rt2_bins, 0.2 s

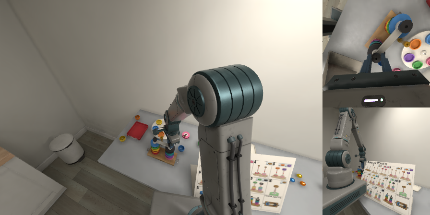R 404 162 163, -1 0 -100, 87 49 -1, 24. Base. Camera 7 162 781, 75 10 -65, 13 -99 0

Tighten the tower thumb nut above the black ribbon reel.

0 128 128 128 127 127 103 255 128 128 128
